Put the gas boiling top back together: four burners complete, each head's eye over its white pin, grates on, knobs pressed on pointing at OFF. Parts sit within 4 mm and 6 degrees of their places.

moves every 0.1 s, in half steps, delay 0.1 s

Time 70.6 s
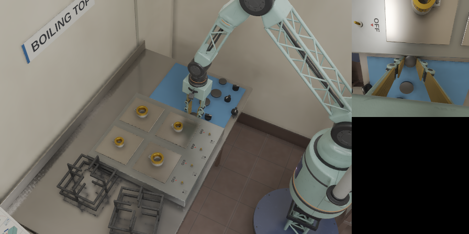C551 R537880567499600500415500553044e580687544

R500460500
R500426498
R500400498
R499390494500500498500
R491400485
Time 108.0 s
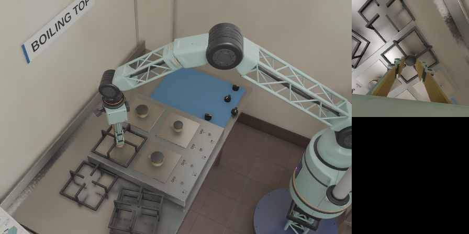C551 R447855511500600500469500595042e548711500

hold
R502500500
hold
R500488500
R500472498
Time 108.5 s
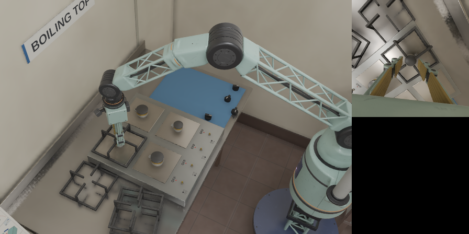C551 R447855511500600500469500595059e549710500

R494442491
R487416480500500500504
R469410457
R452422429
R434452403500498498500
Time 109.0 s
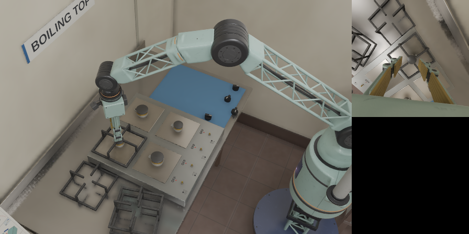C551 R443837505499600500469500595063e551706495

R428480392
R423510387500498500500
R423530387
R428552394498498502500
R436578407
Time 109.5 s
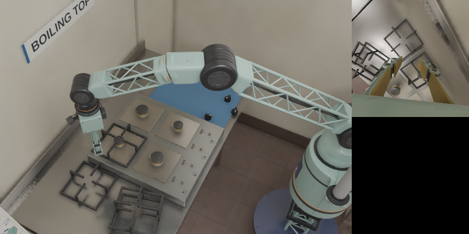C551 R425835478501600500468500595063e538729480

R453600433498498502500
R469612458
R485596480
R495570493
R498538498
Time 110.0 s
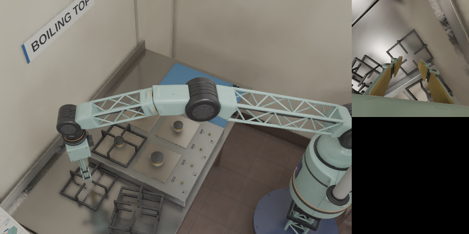C551 R416858465502600501467500594063e530750474

R500518500
hold
hold
hold
hold
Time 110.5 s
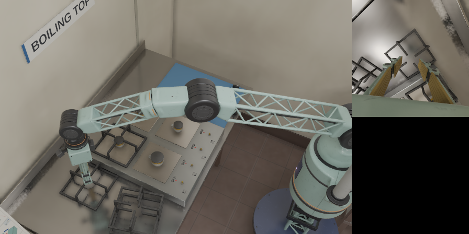C551 R416861465500600500467500594063e530749474

R500518502
R499534504
R498546502
R500540500500498502467
R500522500
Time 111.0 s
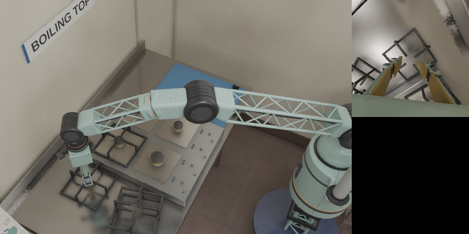C551 R416868466500600500467500594063e529753474

R500508500
hold
hold
hold
R500496500
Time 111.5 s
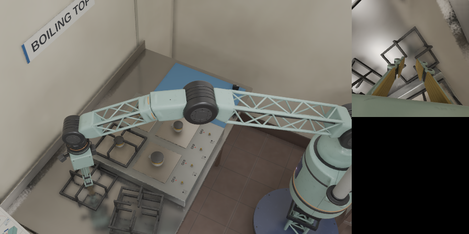C551 R416870466500600500466500594043e529753474

R499482496
R497460494
R497422494
R498388498
R506370501
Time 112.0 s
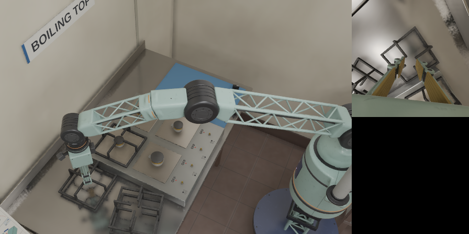C551 R415861465500600500466500594042e531747473

R515372506
R536394512500502498500
R558418519
R577444524
R592460528
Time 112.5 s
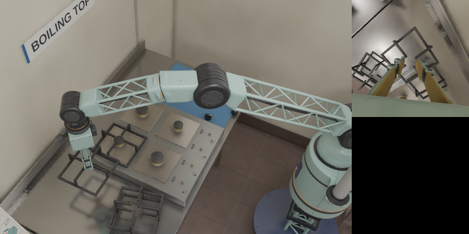C551 R424836468499600500467500594042e542721476

R600474530
R613484534
R622484539501502494500
R628484540
R628484540
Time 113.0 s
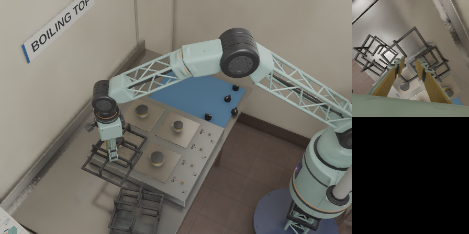C551 R452831476497600500468499595042e562691481

R630486539
R626488540501502492500
R620494537
R605502534
R575518522
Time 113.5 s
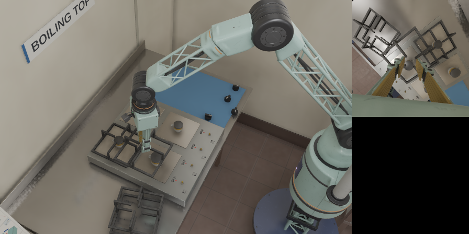C551 R484830486497600500469499595042e581672486

R541536514
R513562506
R502576502
R500568500500500500500
R500546500
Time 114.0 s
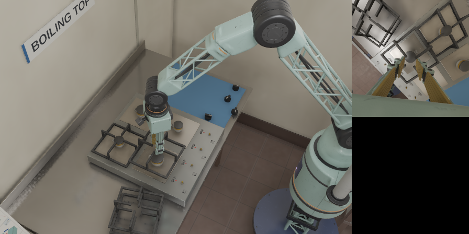C551 R492844488501600500469500595042e575677487

R500520500
hold
R500496500
hold
hold
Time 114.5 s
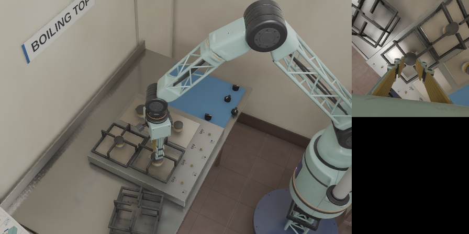C551 R492849489500600500469500595042e573679487

hold
R500508498
R502524498500502500500
R502530498
R502522500
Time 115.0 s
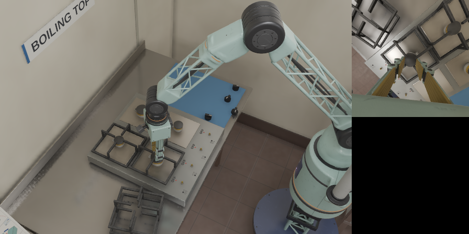C551 R492854488500600500469500595042e571681487

R500508500
hold
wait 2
R500502500500500500516
hold
hold
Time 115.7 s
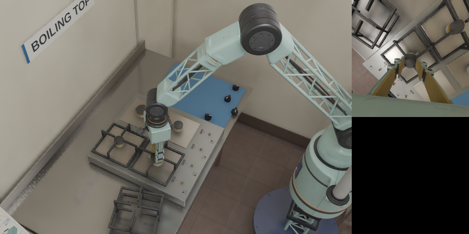C551 R492855488500600500469500595042e570682487

hold
R502500500
hold
R500496500
R500484500
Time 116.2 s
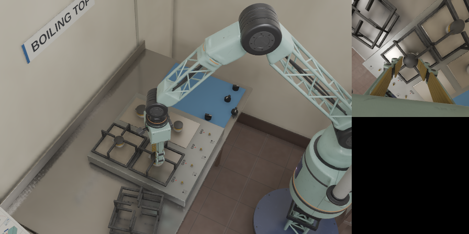C551 R492855488500600500469500595059e570682487

R500466500
R499442492500498500500
R493428481500496500504
R484434450500494498500
R473450419500490498500
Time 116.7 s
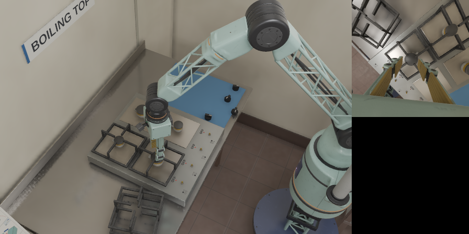C551 R491843486499600500468500595059e577675485

R464470392500486498500
R463478383500484500500
R462482377500484500500
R460486377500484500500
R460488377498484500500
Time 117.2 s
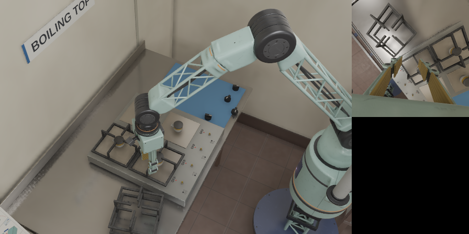C551 R482835458501600501456499590063e574679468

R460492381496484503500
R464506390496486503500
R470520404496488501500
R479542435498492500500
R489556467
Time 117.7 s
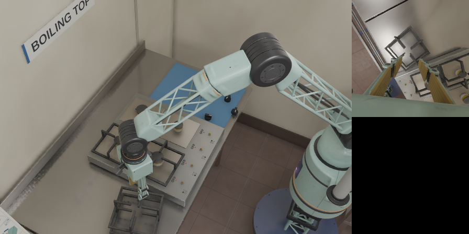C551 R473836430501600501446500584063e568689454

R496556490496498503500
R498546500
R500526502
R500510502
hold
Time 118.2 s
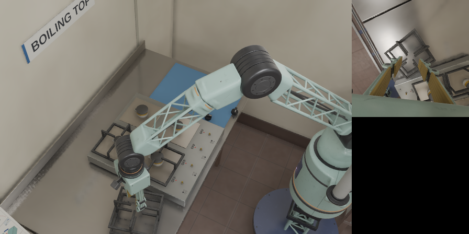C551 R472847428501600500445500583063e564693452

hold
hold
hold
R500516500
R500534502500502500500
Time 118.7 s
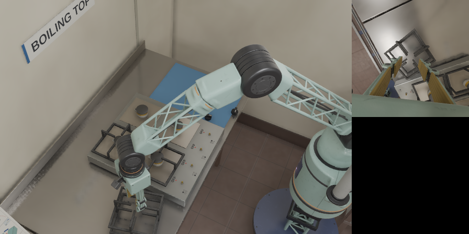C551 R472847428500600500445500583063e564693453

R500544502
R500540500500500500467
R500524498
hold
hold
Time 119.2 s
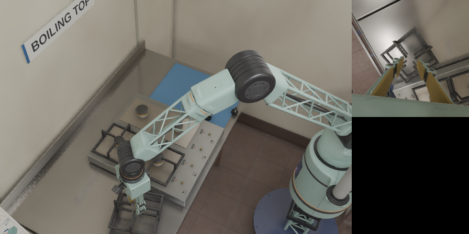C551 R472856428501600500445500583043e561697452

hold
hold
R500494502
R500480502
R501460504
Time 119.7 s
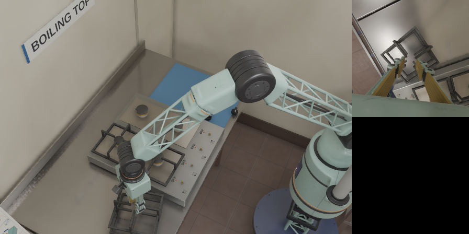C551 R472855428500600500445500584042e561697452

R504430512500502502500
R510406525
R523400553500504500500
R533410580500506498500
R541438601500508498500
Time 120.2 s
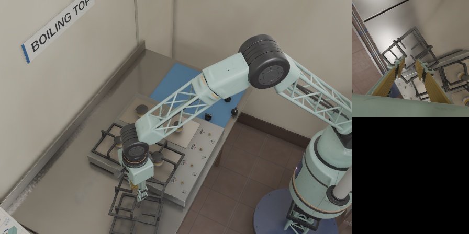C551 R476835438499600500447500585042e572683459

R545458612500508498500
R548476618502508498500
R548486622502508498500
R548490622502508498500
R550490621503508495500
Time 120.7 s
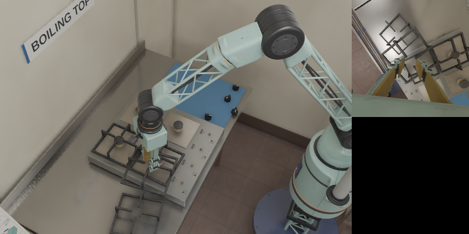C551 R488829467498600498454501589042e582671477

R550490619503510495500
R550490619504510497500
R548490622502508498500
R548490622502508498500
R548492620504508497500
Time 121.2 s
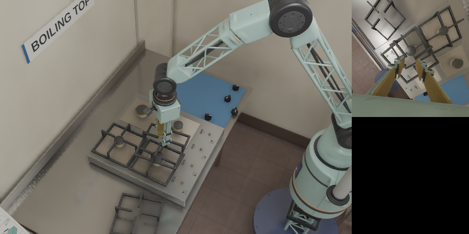C551 R501828498499600498460501592042e590665493

R550492619504508497500
R550494619504508497500
R548504618502510498500
R541526605502508498500
R534548586504506497500
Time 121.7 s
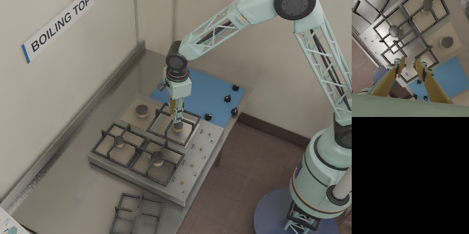C551 R513829528499600498467502595042e596663508

R521574553
R510584525504502497500
R503572506
R502548500502500500500
R500520498
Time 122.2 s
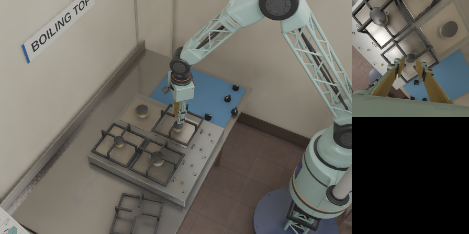C551 R516847535500600500469500595042e587671515

R498506498
hold
hold
R500510500
R500526498
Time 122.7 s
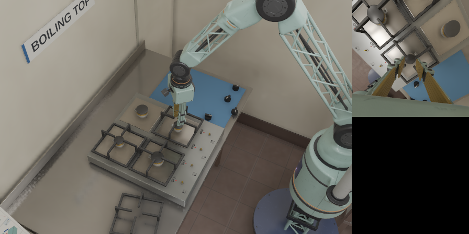C551 R515849535500600500469500595042e585672515

R500532498
R502524498
R500510500
hold
hold
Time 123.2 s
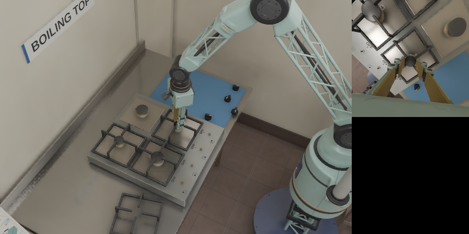C551 R515855535500600500469500595042e582675516

R500496500
hold
hold
hold
R500500500500500500516
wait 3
R502494500
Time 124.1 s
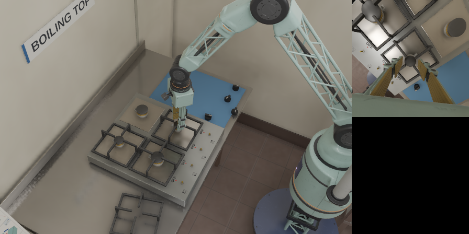C551 R515855535500600500469500595059e582675516

R502480500
R500460498
R496442490
R490438473500498500504
R476452443500496500500
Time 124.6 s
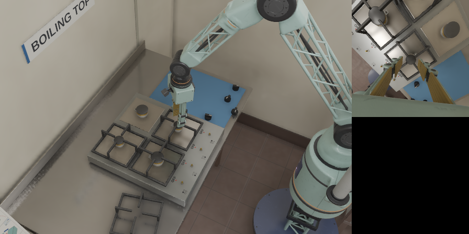C551 R515844533499600500469500595059e588669513

R464476417500494498500
R454498394500492498500
R455508384500492498500
R452512380500492500500
R452512380498490500500
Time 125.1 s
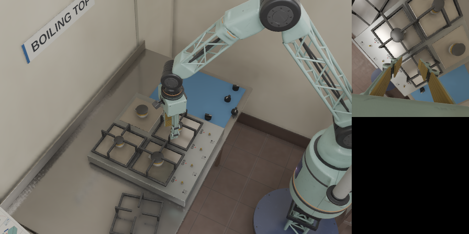C551 R504843507501600501463499593063e583671497

R452512378496490503500
R452510380496492503500
R450512381496492503500
R450512381496492501500
R452512380496490501500
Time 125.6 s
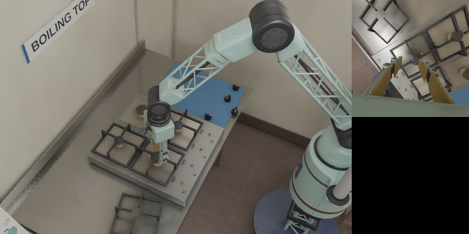C551 R492845476501600501456499590063e575677480

R452512380496490503500
R452512380496492503500
R450512381496492503500
R450512381496492503500
R453514384496490503500
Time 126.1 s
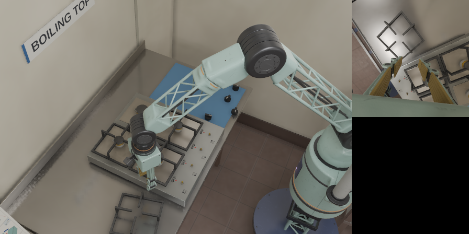C551 R479848446501600501449500586063e567687462

R459520395496492503500
R464532419496494503500
R480544451
R490550477
R497550496
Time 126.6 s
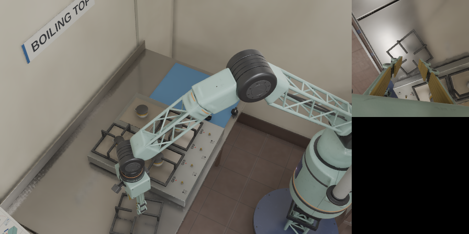C551 R472856427501600501445500584063e561698451

R498536502
R500520502
R500508500
hold
hold
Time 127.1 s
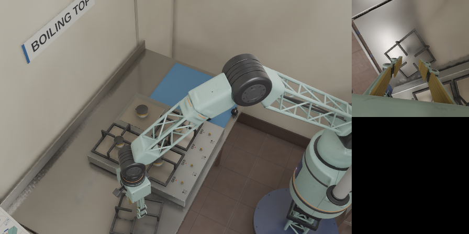C551 R472862428500600500445500584063e559700451

R500516502500498500500
R500532502
R500544500
R500538500500500500467
R500524500
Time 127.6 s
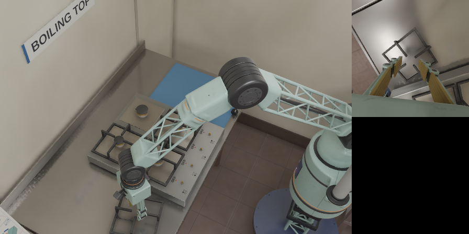C551 R472869428500600500445500583062e556704450

hold
hold
hold
R500498500
R500494500
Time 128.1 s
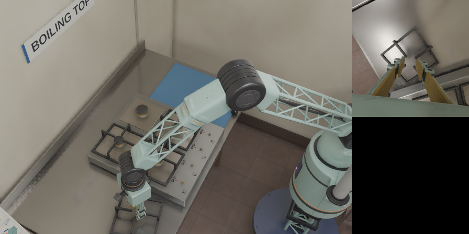C551 R472870428500600500445500583042e556705450

R500480500
R500458500
R500424500
R500394502
R500374510
R500368526500502500500
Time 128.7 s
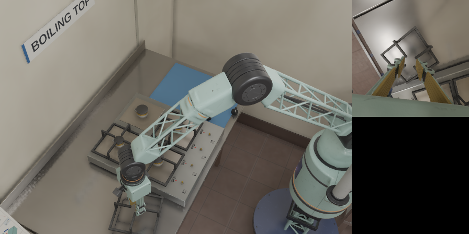C551 R472854428500600500445500583042e563695453

R499384555500504500500
R500404585500506500500
R498432612500506500500
R498454626500508500500
R497474632500508500500
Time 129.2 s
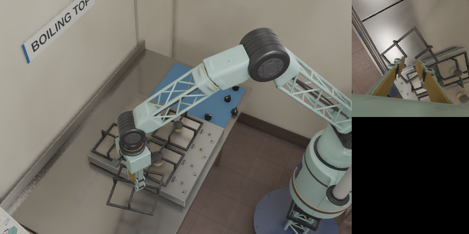C551 R472830447500600499448500585042e571682467

R498484634502508500500
R500488634504508499500
R500488634504508499500
R500488634504508499500
R498488636502508500500
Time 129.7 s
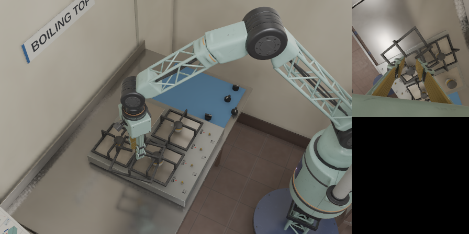C551 R472827481500600499454501589042e572680485

R498490634502508500500
R498490634502508500500
R497490632504508499500
R497488632504508501500
R500488634502508502500
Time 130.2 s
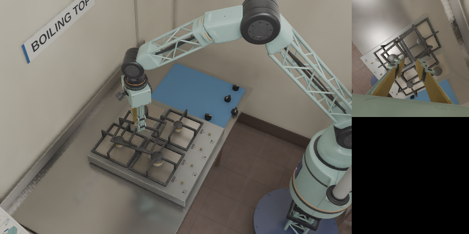C551 R471826516501600499460501592042e572682504

R500486634502508502500
R498488634502508502500
R496494626504508501500
R500504609504508501500
R500516585
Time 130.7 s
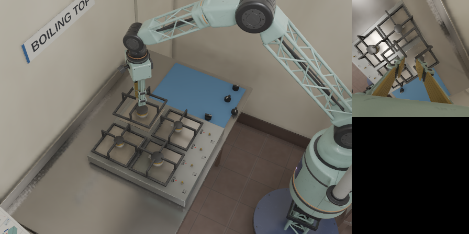C551 R471824549500600499467501594042e571686521

R500536549
R499558518
R500580500
R499588496502502500500
R499576496
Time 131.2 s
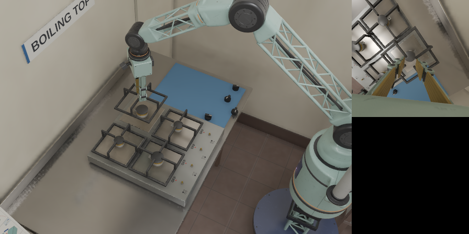C551 R471838558500600500468500595042e566694526

R500550498
R500520498
hold
R502496498
hold
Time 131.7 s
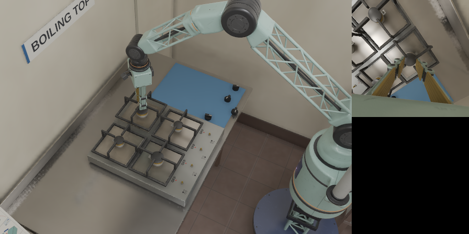C551 R471849558500600500469500595042e563698527

hold
hold
R502510498
R504526497
R504532497
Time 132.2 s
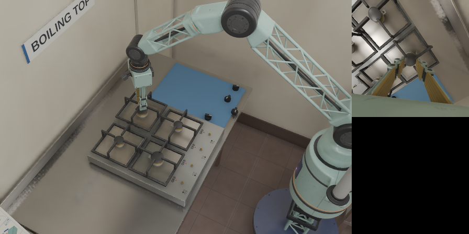C551 R471852558500600500469500595042e562699527

R502524500
hold
R500502500
R500498500500498500500
hold
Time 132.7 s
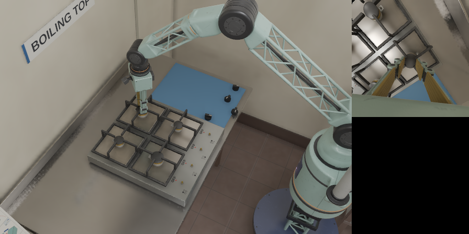C551 R471855558500600500469500595042e561700527

hold
R500496500
hold
hold
hold
R500500500500500500516
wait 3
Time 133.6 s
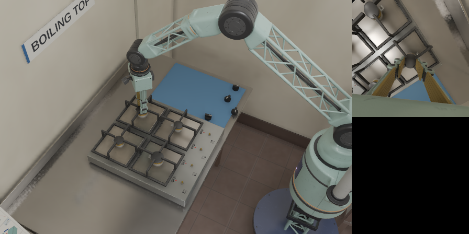C551 R471855558500600500468500595047e561701527

hold
hold
hold
R502486500
R502468500
R506438501
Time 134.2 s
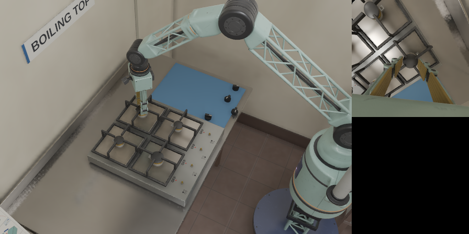C551 R471854558500600500468500595059e562699527

R515420506500498500470
R543418515500496500500
R575434526500492498500
R601464538500488498500
R617488544498484498500
